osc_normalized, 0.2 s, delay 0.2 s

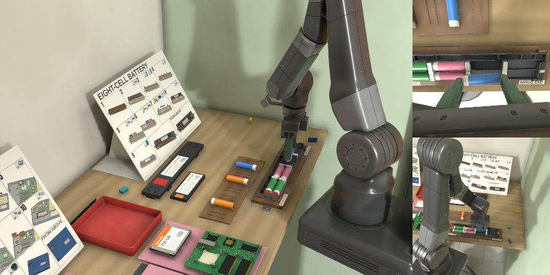R 342 -123 74, 0 0 -100, 35 -94 0, 64. Base. Camera -291 1043 842, 56 -67 -49, -77 -64 -1

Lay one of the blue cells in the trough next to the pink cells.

[-0.001, -0.010, -0.007, 0.000, 0.000, 0.000, -0.01, 0.000, 0.000, 0.000]
